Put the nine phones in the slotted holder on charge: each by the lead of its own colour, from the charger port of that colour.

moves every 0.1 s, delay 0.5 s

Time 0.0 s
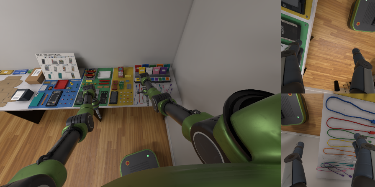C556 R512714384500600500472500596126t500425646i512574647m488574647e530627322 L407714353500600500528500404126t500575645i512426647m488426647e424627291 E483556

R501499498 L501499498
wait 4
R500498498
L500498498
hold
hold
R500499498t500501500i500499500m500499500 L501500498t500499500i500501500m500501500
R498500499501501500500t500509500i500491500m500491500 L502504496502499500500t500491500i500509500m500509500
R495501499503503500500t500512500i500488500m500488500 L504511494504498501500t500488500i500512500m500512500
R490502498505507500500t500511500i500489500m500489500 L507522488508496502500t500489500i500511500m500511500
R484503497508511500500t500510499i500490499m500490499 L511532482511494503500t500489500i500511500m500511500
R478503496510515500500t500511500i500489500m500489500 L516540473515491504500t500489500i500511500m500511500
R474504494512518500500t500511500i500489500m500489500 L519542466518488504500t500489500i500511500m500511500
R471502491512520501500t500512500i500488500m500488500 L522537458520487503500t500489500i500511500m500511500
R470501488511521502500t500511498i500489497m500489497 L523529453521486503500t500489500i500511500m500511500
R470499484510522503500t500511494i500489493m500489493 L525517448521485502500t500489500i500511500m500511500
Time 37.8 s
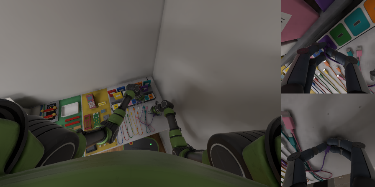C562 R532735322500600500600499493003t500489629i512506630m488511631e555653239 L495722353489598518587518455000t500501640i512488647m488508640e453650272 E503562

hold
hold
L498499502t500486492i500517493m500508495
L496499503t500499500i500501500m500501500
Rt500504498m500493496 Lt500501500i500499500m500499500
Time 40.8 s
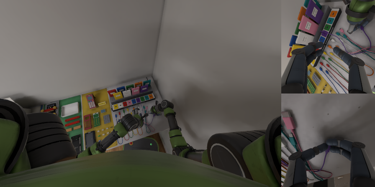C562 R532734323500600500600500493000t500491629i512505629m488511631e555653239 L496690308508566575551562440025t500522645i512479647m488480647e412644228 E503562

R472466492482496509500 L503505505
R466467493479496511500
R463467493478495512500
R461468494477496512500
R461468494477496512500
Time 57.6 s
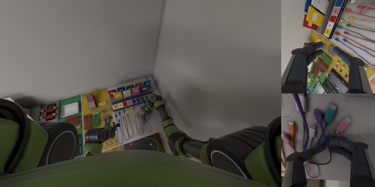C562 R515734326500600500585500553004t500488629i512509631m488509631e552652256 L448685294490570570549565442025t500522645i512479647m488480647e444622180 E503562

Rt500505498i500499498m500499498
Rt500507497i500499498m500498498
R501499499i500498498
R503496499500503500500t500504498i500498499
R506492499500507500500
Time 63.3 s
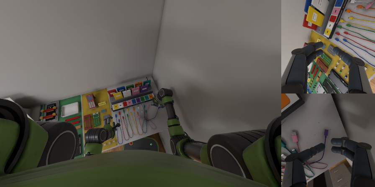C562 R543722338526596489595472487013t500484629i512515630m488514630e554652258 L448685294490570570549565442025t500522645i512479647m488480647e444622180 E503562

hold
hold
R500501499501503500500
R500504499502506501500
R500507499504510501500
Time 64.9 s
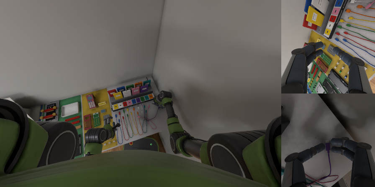C562 R546734341524597489588474460013t500484629i512515630m488514630e554652257 L448685294490570570549565442025t500522645i512479647m488480647e444622180 E503562

Rm500495500
Rt500504501i500495500
Rt500499501i500495500m500501500
Ri500495500m500501500
Ri500495501
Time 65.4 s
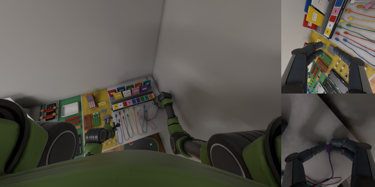C562 R546735341523597490587475458012t500485628i512515630m488514630e554652257 L448685295490570570549565442025t500522645i512479647m488480647e444622180 E503562

Rt500499501i500498500
Rt500502500i500500499m500498499
Rt500503499i500500499m500496499
hold
Rt500502499i500499499m500497499
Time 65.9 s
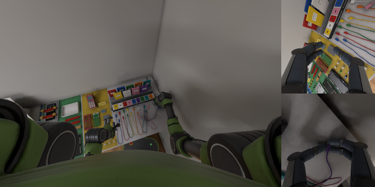C562 R546735341523597490587475458004t500489629i512508630m488512631e554652257 L448685294490570570549565442025t500522645i512479647m488480647e444622180 E503562

Rt500503499m500496498
Ri500498499
hold
hold
R500499500t500503499i500499500m500495498 L507499500500500499500
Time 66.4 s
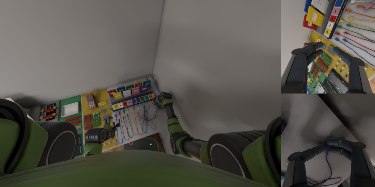C562 R546735341523597490587475458002t500490628i512506630m488511631e554652257 L448685294490570570549565442025t500522645i512479647m488480647e444622180 E503562

R500497500t500504498i500499500m500494497 L515499501
R500493499 L525499502501502498500
R500490498 L532499502502502497500
R500488497 L537500502502503496500
R500484495500500501500 L545499503502503496500
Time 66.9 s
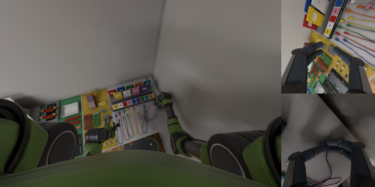C562 R546735340523597490587474458000t500491628i512505629m488511631e554652257 L448685294490570570549565442025t500522645i512479647m488480647e443622180 E503562

R500479493499499501500 L553499503502504495500
R496475490497498503500 L561498503502505494500
R487473486494496507500 L567498503502505494500
R478473482491494511500 L570499503502505494500
R469473480489492514500 L570500504503505494500
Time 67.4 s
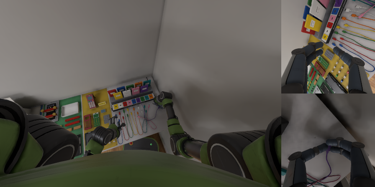C562 R546732340523597490587475458000t500491628i512504629m488512631e555652255 L460685296494569572550564442025t500522645i512479647m488480647e409625193 E503562

R464474479487491516500 L563502506502505494500
R461475478486490517500 L551506510502504495500
R460475478486490518500 L535509512
R459475478485490518500 L520510512
R458475478485490518500 L509508509500501499500
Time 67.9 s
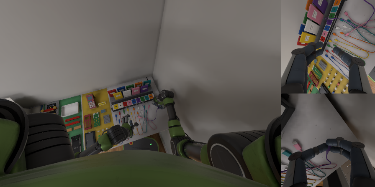C562 R540722334515598484591480465000t500491628i512504629m488512631e554652252 L484684297503567574551563441025t500522645i512479647m488480647e399637224 E503562

R458476479485490518500
R458476478485490518500
R458476478486490519500
R459476479486490518500
R461477479486490518500 L501500499
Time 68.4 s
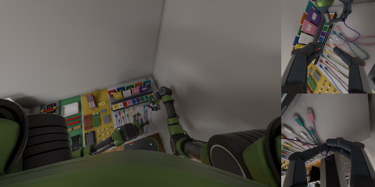C562 R524712326496594467598497480000t500491628i512504629m488512631e553652256 L498687302509566575551561440025t500522645i512479647m488480647e408643231 E503562

R465479481487491516500
R472483485490493513500t500503499i500499500m500493496
R481488489493495509500
Rm500493496
R495497496t500503499i500498500m500498500
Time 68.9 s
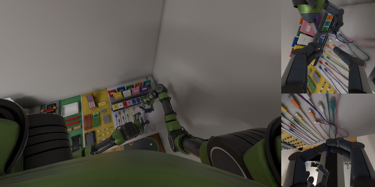C562 R507703318481583448598518492000t500491628i512504629m488512631e552651261 L499688302509566575551561440025t500522645i512479647m488480647e408643231 E503562

hold
hold
Rt500503499i500498499m500499500
Rm500498500
hold
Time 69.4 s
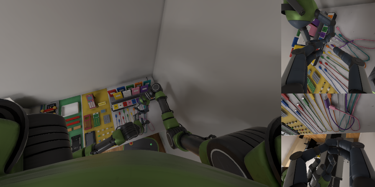C562 R499699314475575439596529496000t500494628i512504629m488505628e550650264 L499688302509566575551561440025t500522645i512479647m488480647e409643231 E503562

Rt500500501i500500501m500501501
Ri500499500m500501501
Ri500499500
hold
Rm500499500
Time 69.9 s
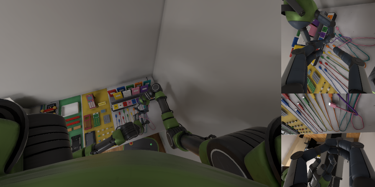C562 R499699314475575439596529496000t500495628i512503629m488505629e550650264 L499688302509566575551561440025t500522645i512479647m488480647e409643231 E503562

Rt500501499
hold
hold
hold
hold
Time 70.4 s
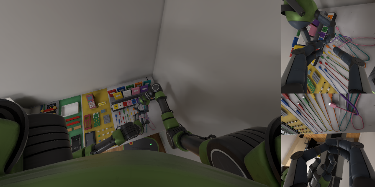C562 R499699314475575439596529496000t500494629i512504630m488506630e550650264 L499688302509566575551561440025t500522645i512479647m488480647e409643231 E503562

hold
hold
hold
hold
hold
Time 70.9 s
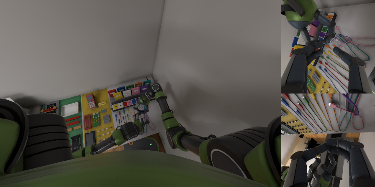C562 R499699314475575439596529496000t500494629i512504630m488505630e550650264 L499688302509566575551561440025t500522645i512479647m488480647e409643231 E503562

hold
hold
hold
hold
hold
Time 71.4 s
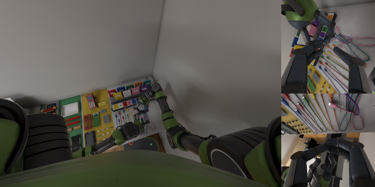C562 R499699314475575439596529496000t500494629i512504630m488505630e550650264 L499688302509566575551561440025t500522645i512479647m488480647e409643231 E503562

hold
hold
hold
hold
hold
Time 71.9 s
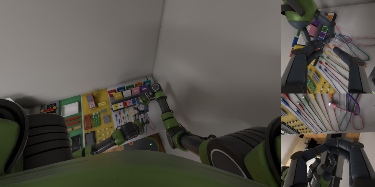C562 R499699314475575439596529496000t500494629i512504630m488505630e550650264 L499688302509566575551561440025t500522645i512479647m488480647e409643231 E503562

hold
hold
hold
hold
hold
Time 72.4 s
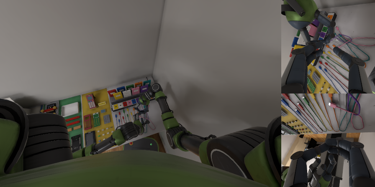C562 R499699314475575439596529496000t500494629i512504630m488505630e550650264 L499688302509566575551561440025t500522645i512479647m488480647e409643231 E503562

hold
hold
hold
hold
R500500500502500499500 L494499498
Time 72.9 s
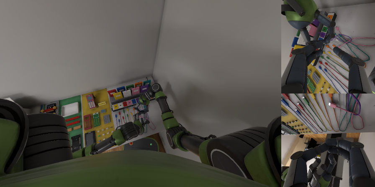C562 R499699314475575439596529496000t500494629i512504630m488505630e550650264 L499688302509566575551561440025t500522645i512479647m488480647e409643231 E503562

R500502502505500498500t500499500i500501500m500502500 L487499496500499501500
R499504505511501497500t500494501i500507501m500506501 L473498494499498502500
R499507507516501495500t500491501i500510501m500509501 L461497492499497504500
R498508509520501494500i500510501m500508501 L450496491498496505500
R498510510522501493500t500495500i500506500 L445495489498496505500
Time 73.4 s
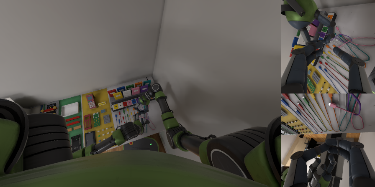C562 R499699314475575439596529496000t500494629i512504630m488505630e550650264 L498688302509566575551561440025t500522645i512479647m488480647e408643230 E503562

R498511511523501492500 L442496489498496505500
R498511512523501492500 L441496488498496505500
R499511511523501492500 L441496489498496505500
R499510511523501493500 L442495489498496506500
R499510510521501493500 L447496490499496505500
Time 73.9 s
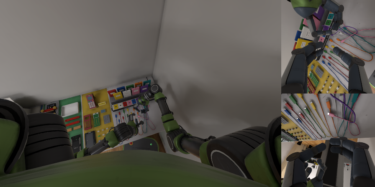C562 R499702317480587455597523500011t500486630i512513631m488514631e551651259 L484687300504568574551562440025t500522645i512479647m488480647e402637220 E503562

R499509510520501494500 L453496490499496505500
R500509510519501494500 L460497491499496504500
R500510510520501494500 L468497493499497503500
R499510510519501494500 L477498496499498502500
R499508508516501495500 L486499498
